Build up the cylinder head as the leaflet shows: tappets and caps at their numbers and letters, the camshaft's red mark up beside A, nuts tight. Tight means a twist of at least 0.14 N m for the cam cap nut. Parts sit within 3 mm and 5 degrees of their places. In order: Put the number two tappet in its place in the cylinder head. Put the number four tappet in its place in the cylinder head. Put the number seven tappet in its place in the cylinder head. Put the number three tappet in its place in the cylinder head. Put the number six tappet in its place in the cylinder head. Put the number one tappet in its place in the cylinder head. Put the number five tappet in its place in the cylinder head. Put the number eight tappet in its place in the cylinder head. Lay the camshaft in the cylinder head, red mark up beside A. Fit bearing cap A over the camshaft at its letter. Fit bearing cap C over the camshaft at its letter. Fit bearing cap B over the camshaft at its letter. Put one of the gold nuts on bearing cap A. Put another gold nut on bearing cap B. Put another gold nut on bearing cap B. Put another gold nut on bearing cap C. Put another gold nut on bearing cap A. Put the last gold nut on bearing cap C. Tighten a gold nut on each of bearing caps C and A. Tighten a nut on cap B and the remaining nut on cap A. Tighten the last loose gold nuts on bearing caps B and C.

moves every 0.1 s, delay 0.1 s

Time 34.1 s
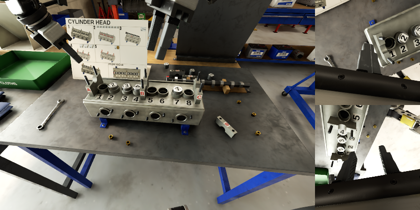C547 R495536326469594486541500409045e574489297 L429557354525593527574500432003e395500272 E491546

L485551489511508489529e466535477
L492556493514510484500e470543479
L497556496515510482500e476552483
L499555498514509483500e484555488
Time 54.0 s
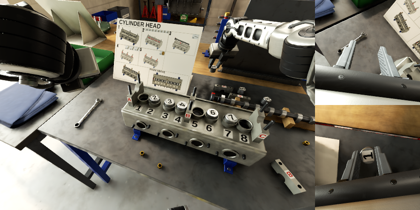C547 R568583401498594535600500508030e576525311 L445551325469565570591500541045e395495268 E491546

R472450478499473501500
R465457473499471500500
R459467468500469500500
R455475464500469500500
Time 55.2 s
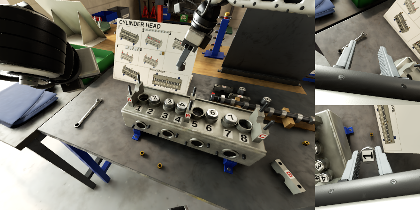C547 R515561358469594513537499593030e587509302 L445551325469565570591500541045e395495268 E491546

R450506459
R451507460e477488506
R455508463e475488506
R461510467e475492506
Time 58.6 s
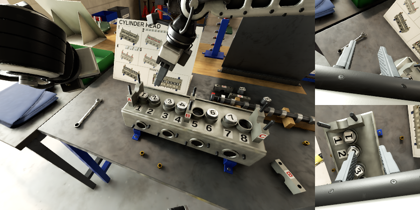C547 R502563339468594512536500593045e583505303 L445551325469565570591500540045e395495268 E491546

R555511520500502499500
R555514521499505498500
R555516521498508496500
R555517520498511495510
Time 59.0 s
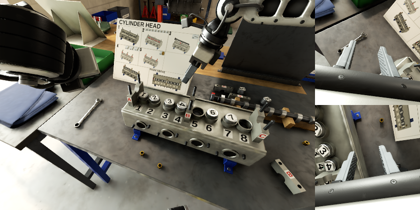C547 R528568348471595513542501591045e599512295 L445551325469565570591500540045e395495268 E491546

R555518520498514494500
R555519519496516493500e509505493
R554520519495517493500e505503496
R554519519495517494500e503504498
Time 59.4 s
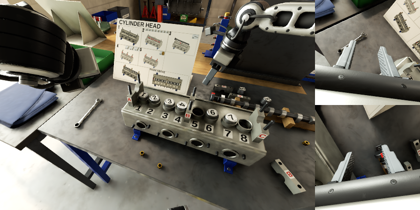C547 R549575356481597513558501581055e603515292 L445551325469565570591500541045e395495268 E491546

R554520519495518494500
R554520518495518494500
R553521518495517494500
R553521518495516495500
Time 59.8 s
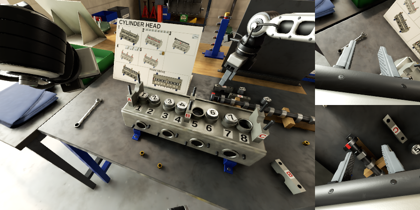C547 R572584363492599509577501563055e604518292 L445551325469565570591500540045e395495268 E491546

R552521518494515495500
R549521517495513496500
R544521516497510497500
R534519512498507498500
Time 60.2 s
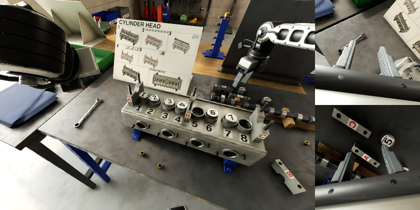C547 R594593370499600502589500546055e598523298 L445551325469565570591500541045e395495268 E491546

R520517508
R509512505500501500500
hold
hold
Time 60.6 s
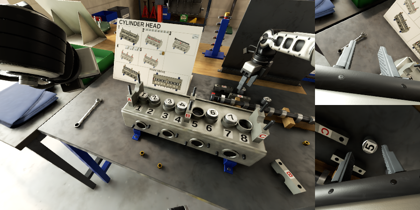C547 R602599373499600500591501542055e591531303 L445551325469565570591500541045e395495268 E491546

R499500500
hold
hold
R502501504500500499500
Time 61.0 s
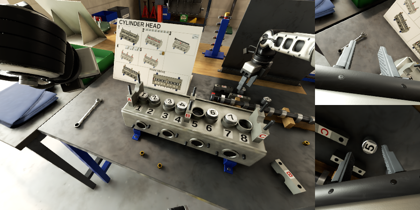C547 R602599373500600500591500542055e592531303 L445551325469565570591500541045e395495268 E491546

R503503507500501499500
R502506505
R501508501
R500510500
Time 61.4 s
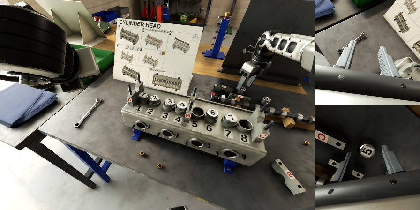C547 R603601375500600500591500541055e588534305 L445551325469565570591500541045e395495268 E491546

R499510500
R499507501
R500504500500500500460
R500502500500500500460
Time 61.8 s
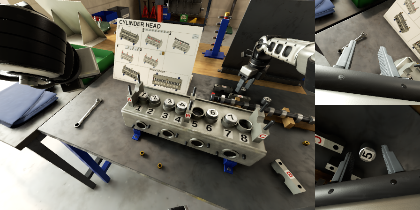C547 R602605375500600500591500541049e586536306 L445551325469565570591500541045e395495268 E491546

R501501500500500500460
R501500500500500500490
R500499500500500500490
R499490499500499500490
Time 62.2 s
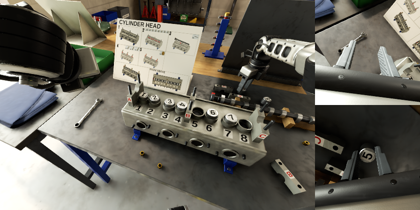C547 R602605375500600500591500541030e586536306 L445551325469565570591500541045e395495268 E491546

R498480497
R491474492500498500500
R482473486500496500500
R474472479500493500500e526469480
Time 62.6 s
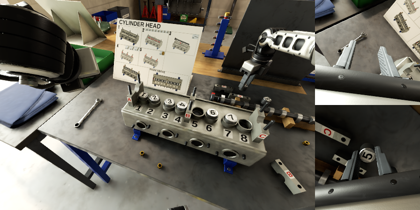C547 R599595372501600501590499544030e595527301 L445551325469565570591500541045e395495268 E491546

R466472472499491500500e524472477
R460472467499488500500
R456473465499486500500
R454475463499484501500
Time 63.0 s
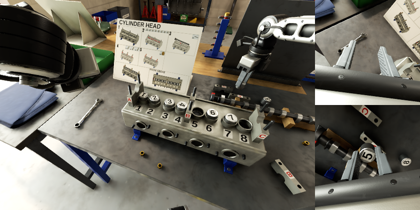C547 R583584359501600501581498558030e604517291 L445551325469565570591500541045e395495268 E491546

R453477462499483501500
R453477462499483500500
R452478462499483500500e500487495
R452479462499483501500e497486498
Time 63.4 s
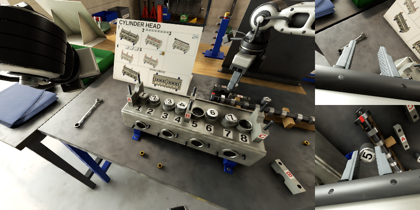C547 R565575345501600501567498574030e607514287 L445551325469565570591500541045e395495268 E491546

R452481462499483501500e494486501
R452483461499484500500
R451485461499485500500
R453489463499488500500
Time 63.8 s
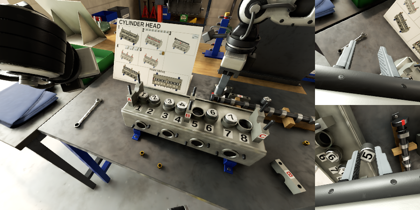C547 R545567329501600501548499588030e605508287 L445551325469565570591500541045e395495268 E491546

R459496467499491501500
R468504475499494501500
R480512485499496500500
R491515494
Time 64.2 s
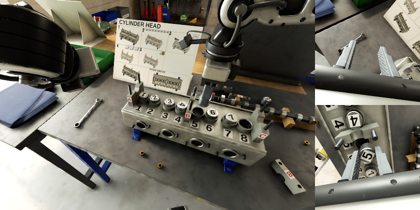C547 R529568316501600501536499593030e597504293 L445551325469565570591500541045e395495268 E491546

R497509498500499501500e498499501
Re500498499
hold
hold
